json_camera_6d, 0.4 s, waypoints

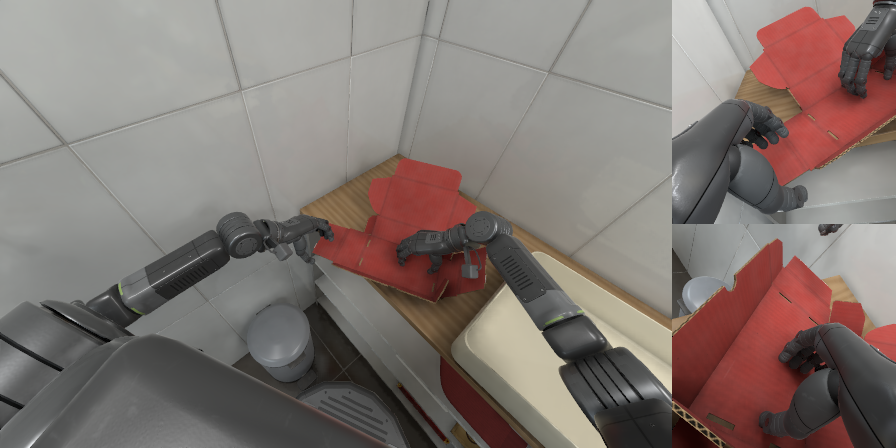R 221 114 726, 0 63 78, -92 -30 24, 60, tips 16 7 124, 21 83 125, 4 83 125, -13 85 122, -27 87 110. L -41 62 674, 40 59 70, -57 76 -32, 60, tips 15 -10 124, 21 -84 125, 4 -84 125, -12 -85 122, -27 -87 109. Base. Head 22 50. Camera 1449, 0 -64 -77
{"right": {"position": [0.221, 0.114, 0.726], "rotation": [-0.386, 0.715, -0.582, -0.922, -0.300, 0.243], "gripper": 0.060, "thumb": [0.016, 0.007, 0.124], "index": [0.021, 0.083, 0.125], "middle": [0.004, 0.083, 0.125], "ring": [-0.013, 0.085, 0.122], "little": [-0.027, 0.087, 0.110]}, "left": {"position": [-0.041, 0.062, 0.674], "rotation": [0.717, 0.275, -0.641, -0.572, 0.757, -0.316], "gripper": 0.060, "thumb": [0.015, -0.010, 0.124], "index": [0.021, -0.084, 0.125], "middle": [0.004, -0.084, 0.125], "ring": [-0.012, -0.085, 0.122], "little": [-0.027, -0.087, 0.109]}, "base": [0.000, 0.000, 0.000], "head": [0.385, 0.874]}

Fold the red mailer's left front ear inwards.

{"right": {"position": [0.221, 0.122, 0.731], "rotation": [-0.386, 0.714, -0.585, -0.922, -0.298, 0.246], "gripper": 0.060, "thumb": [0.015, 0.009, 0.124], "index": [0.021, 0.084, 0.125], "middle": [0.004, 0.084, 0.125], "ring": [-0.013, 0.085, 0.122], "little": [-0.027, 0.087, 0.110]}, "left": {"position": [-0.042, 0.142, 0.652], "rotation": [0.700, 0.317, -0.640, -0.592, 0.758, -0.272], "gripper": 0.060, "thumb": [0.014, -0.009, 0.124], "index": [0.021, -0.085, 0.125], "middle": [0.004, -0.084, 0.125], "ring": [-0.012, -0.085, 0.122], "little": [-0.027, -0.087, 0.109]}, "base": [0.000, 0.000, 0.000], "head": [0.387, 0.874]}
